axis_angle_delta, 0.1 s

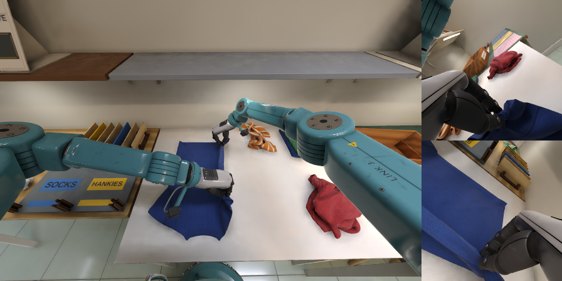R 627 -59 836, -2 -7 -100, 26 96 -7, 0, tips 15 38 126, 21 50 126, 5 49 124. L 351 -49 899, 5 -26 -96, -16 95 -27, 0, tips 15 -38 126, 21 -53 126, 3 -50 127. Base. Head -1 46. Camera 158 -2 1339, 70 -1 -72, -2 -100 0

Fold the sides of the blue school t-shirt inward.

right position: 0.0 0.4 -0.3; rotation: -0.89 0.46 0.00 1.1; thumb: 0.4 3.7 -1.8; index: -0.3 -2.2 -1.1; middle: 0.0 -0.8 -0.4
left position: -0.1 1.8 -1.2; rotation: -1.00 -0.09 0.00 4.5; thumb: 0.4 -3.6 -1.8; index: -0.3 2.3 -1.1; middle: 0.2 1.3 -0.8
base: 0.0 0.0 0.0
